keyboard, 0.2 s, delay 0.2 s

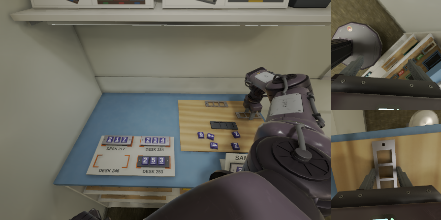R 520 616 551, 21 98 -1, -3 0 -100, 51. L -209 611 4, -12 99 0, -62 -7 78, 110. Base. Head -34 46. Camera 641, 0 72 69, 100 0 0

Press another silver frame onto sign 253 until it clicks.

R> a15 r14 s9 x10
